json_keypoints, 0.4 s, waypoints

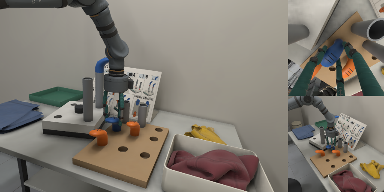R 584 -262 87, 1 -1 -100, 100 1 1, 62. Base. Camera -56 -584 430, 91 28 -30, 32 -94 8
{"arm": {"points": [582.5, -261.4, 206.7, 543.0, -262.7, 86.2, 624.5, -262.1, 87.1]}, "base": [0.0, 0.0, 0.000]}

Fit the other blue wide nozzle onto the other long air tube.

{"arm": {"points": [579.6, -254.6, 341.6, 548.0, -270.4, 221.4, 613.5, -240.4, 221.8]}}
